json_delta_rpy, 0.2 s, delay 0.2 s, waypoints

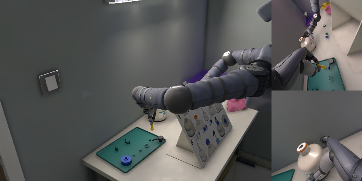R 637 70 86, 31 87 -39, 94 -33 0, 96, tips 15 -30 113, 21 123 113, 4 123 114, -13 124 110, -29 119 91. L 488 328 141, 1 0 -100, -34 94 0, 0, tips 15 -36 124, 16 -57 125, 7 -44 63, -10 -41 56, -22 -41 51. Base. Camera -217 1121 775, 66 -64 -40, -71 -70 -6

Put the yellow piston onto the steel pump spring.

{"right": {"position": {"x": 0.3, "y": -0.4, "z": 0.1}, "thumb": {"thumb_x": 0.0, "thumb_y": -0.3, "thumb_z": -0.2}, "index": {"index_x": 0.0, "index_y": -0.1, "index_z": 0.2}, "middle": {"middle_x": 0.0, "middle_y": 0.1, "middle_z": -0.3}, "ring": {"ring_x": -0.1, "ring_y": 0.7, "ring_z": -0.5}, "little": {"little_x": -0.3, "little_y": 1.0, "little_z": -1.5}}, "left": {"position": {"x": 52.9, "y": -76.3, "z": 35.6}, "rotation": {"roll": 0.0, "pitch": 0.1, "yaw": 10.7}, "thumb": {"thumb_x": 1.1, "thumb_y": -9.9, "thumb_z": -3.8}, "index": {"index_x": 1.7, "index_y": 10.3, "index_z": -3.7}, "middle": {"middle_x": 0.0, "middle_y": -0.8, "middle_z": -0.5}, "ring": {"ring_x": 0.0, "ring_y": -1.6, "ring_z": -0.5}, "little": {"little_x": 0.1, "little_y": -0.7, "little_z": -0.6}}, "base": {"forward": -0.1, "left": 0.0, "turn_left": 0.0}}
